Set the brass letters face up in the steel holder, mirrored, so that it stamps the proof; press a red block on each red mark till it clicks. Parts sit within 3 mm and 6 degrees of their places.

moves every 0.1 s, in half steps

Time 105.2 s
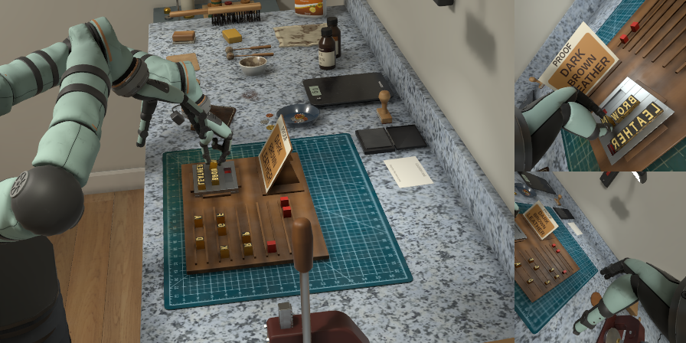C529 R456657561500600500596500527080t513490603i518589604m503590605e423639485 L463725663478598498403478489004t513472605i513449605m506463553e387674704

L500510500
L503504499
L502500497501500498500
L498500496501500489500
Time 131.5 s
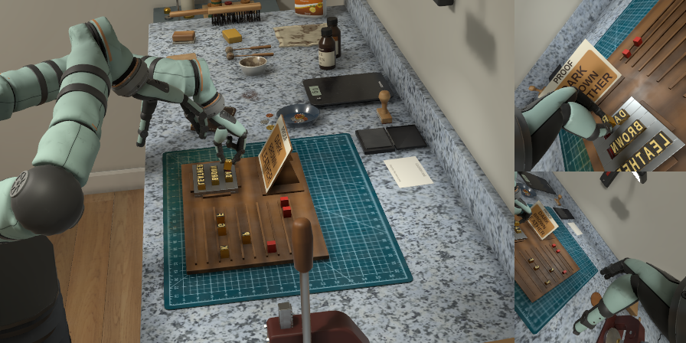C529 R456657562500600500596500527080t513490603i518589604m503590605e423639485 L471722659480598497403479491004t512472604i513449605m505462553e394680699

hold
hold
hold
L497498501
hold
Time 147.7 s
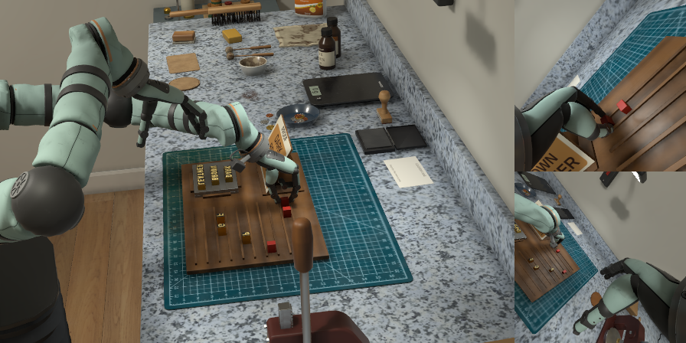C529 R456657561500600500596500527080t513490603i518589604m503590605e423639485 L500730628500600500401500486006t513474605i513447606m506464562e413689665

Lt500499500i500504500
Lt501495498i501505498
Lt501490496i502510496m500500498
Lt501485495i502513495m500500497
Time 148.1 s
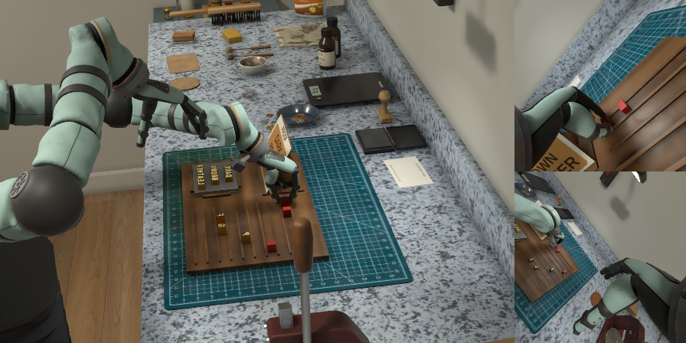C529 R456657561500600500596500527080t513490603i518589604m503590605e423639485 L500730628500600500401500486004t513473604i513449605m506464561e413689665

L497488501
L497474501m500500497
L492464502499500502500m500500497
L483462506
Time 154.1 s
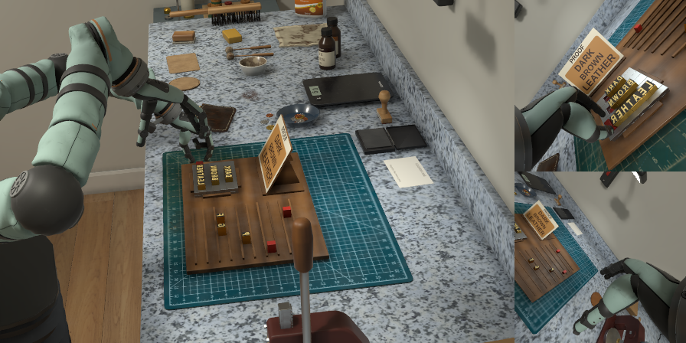C529 R456657562500600500596500527080t513490603i518589604m503590605e423639485 L454724667501600503401501488010t512476604i513444605m505464560e374688712

L518482455498502499500m500500502
L530490434m500500502
L544494422
L555496416499500502500
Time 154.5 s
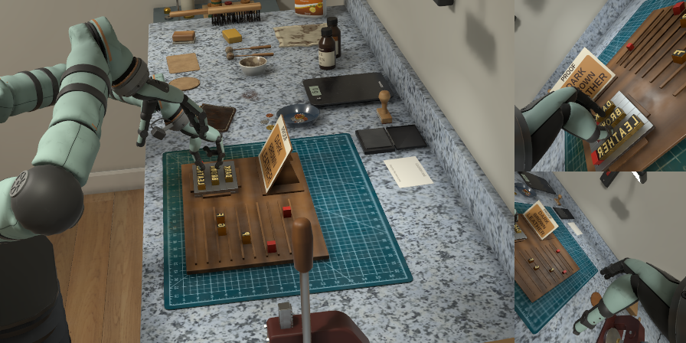C529 R456657562500600500596500527080t513490603i518589604m503590605e424639485 L462723652500600502401500489010t512476604i513444605m505464562e385689704

L564498416
L568498421498500499500
L572496426
L574496430
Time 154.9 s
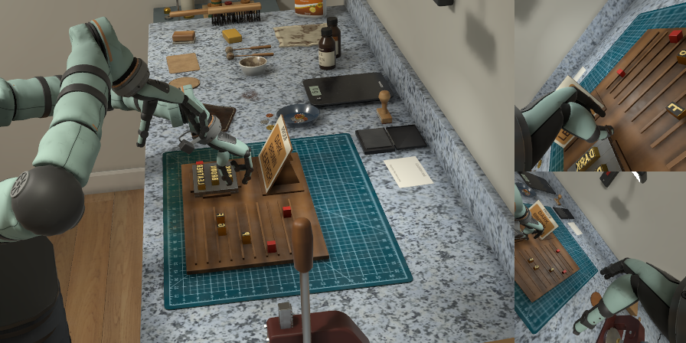C529 R456657561500600500596500527080t513490603i518589604m503590605e423639485 L478723635499600501401499489010t512476604i513444605m505464562e402689688

L579496434499502497500
L580498440498502496500
L576500447
L566502457499500497500
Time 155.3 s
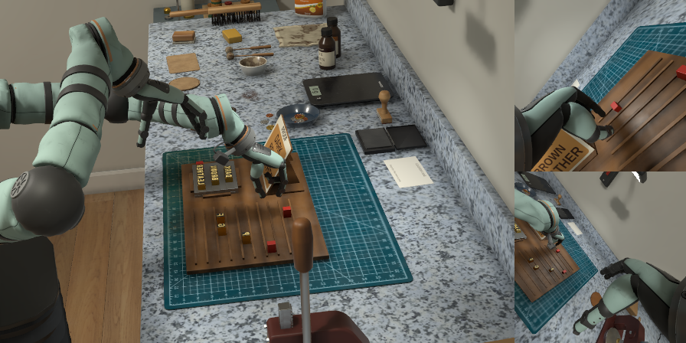C529 R456657561500600500596500527080t513490603i518589604m503590605e423639485 L495723622499600500401499490010t512476604i513444605m505464562e413688668

L547502469499500497500
L529502482
L512498495
hold
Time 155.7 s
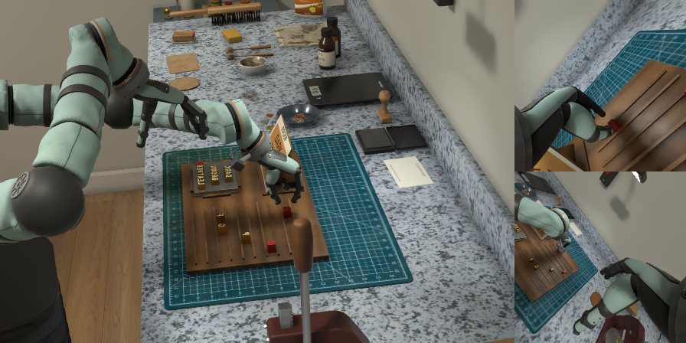C529 R456657561500600500596500527080t513490603i518589604m503590605e423639485 L501724618499600500401499490010t512476604i513444605m505464562e416686657

L498496503
hold
L497500501t501503500i500498500
L497514501500496500500
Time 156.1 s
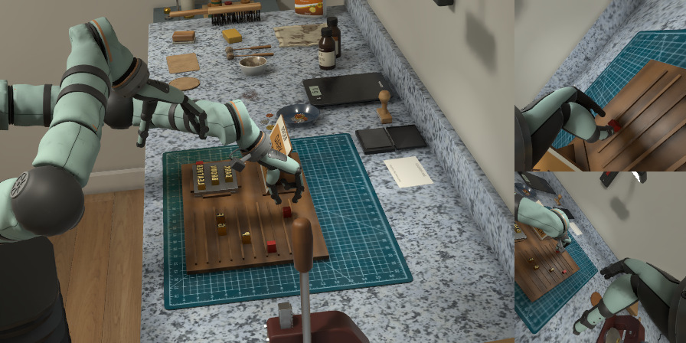C529 R456657561500600500596500527080t513490603i518589604m503590605e423639485 L501725618500600500401500489011t512478604i513444605m505464562e416686657

L496528502500494500500
L496524502t500501500
L496514502
hold
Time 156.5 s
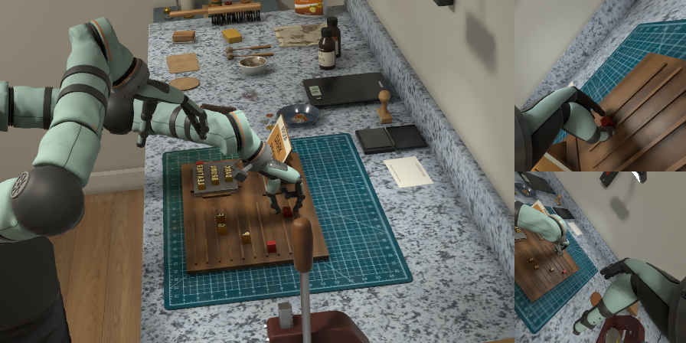C529 R456657561500600500596500527080t513490603i518589604m503590605e423639485 L501730618499600500401499487013t513479604i513443605m505464563e415689656

hold
hold
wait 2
L495496504
hold
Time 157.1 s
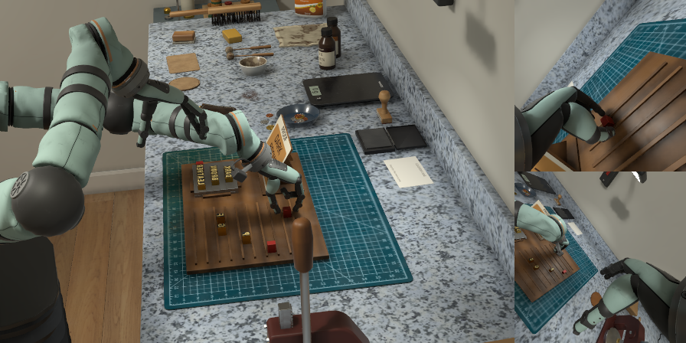C529 R456657561500600500596500527080t513490603i518589604m503590605e423639485 L501730618500600500401500487013t513479604i513443605m505464563e415689657

hold
hold
Lt500495500i500505500
hold
Lt500495500i500505500
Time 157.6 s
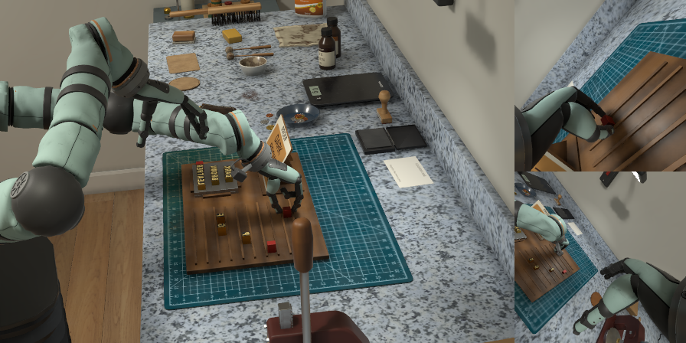C529 R456657561500600500596500527080t513490603i518589604m503590605e423639485 L501730618500600500401500487008t513475604i513446606m505464563e415689657

Lt500495500i500506500
Lt500496500i500505500
Lt500498499i500503499
Lt500493498i501507497m500500499
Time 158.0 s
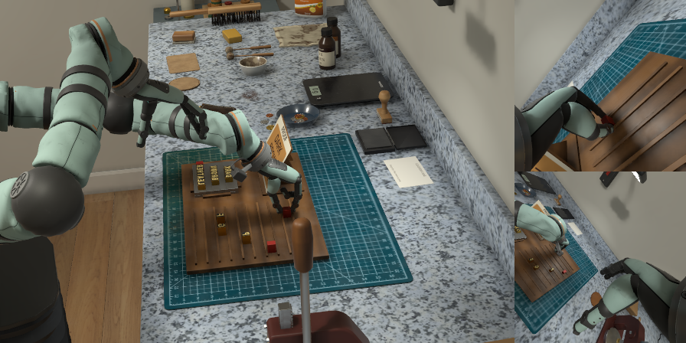C529 R456657561500600500596500527080t513490603i518589604m503590605e423639485 L501730618500600500401500487005t513474605i513449606m505464563e415689657

Lt501488496i502512495m500500497
L497488501t501486495i502513495
L497472501m500500497
L493464505m500500497
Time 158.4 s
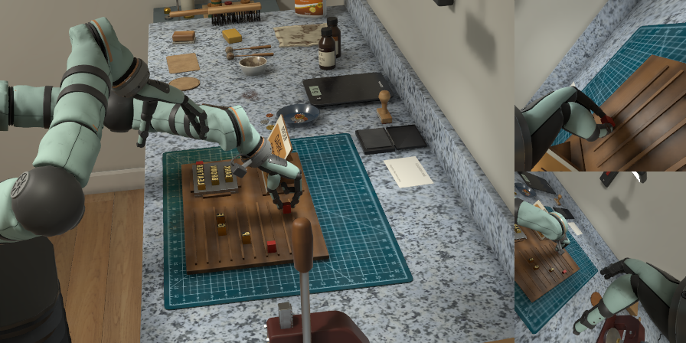C529 R456657561500600500596500527080t513490603i518589604m503590605e423639485 L501726618500600500401500487004t513473604i513450605m505463559e415688657

L483462509499500502500
L468470521499500506500m500500497
L446482534498500508500
L432492547498500508500
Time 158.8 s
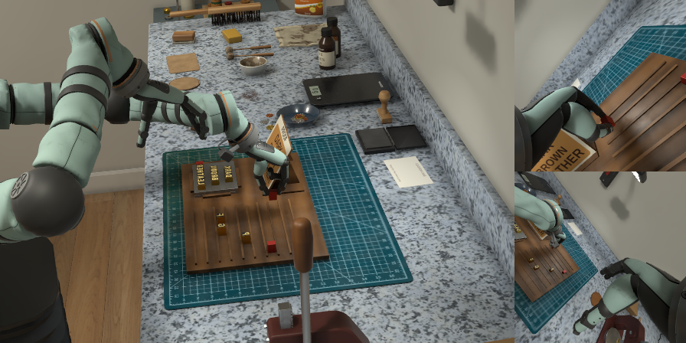C529 R456657561500600500596500527080t513490603i518589604m503590605e423639485 L493722624496600499401496487004t513473604i513450605m505463556e414687665

L425496554500502509500m500500498
L425498559499502511500
L428498562499502511500
L433498565499502511500m500499498
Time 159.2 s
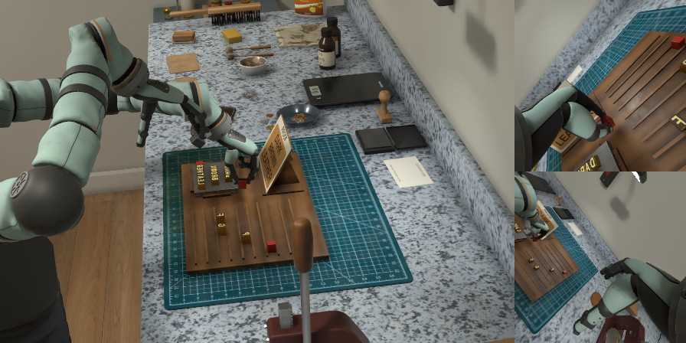C529 R456657561500600500596500527080t513490603i518589604m503590605e423639485 L477721637491600499401491489004t513473604i513450605m505463555e405689683

L437496570499502511500
L441498575499500511500
L447498581499500511500
L458498582499502511500
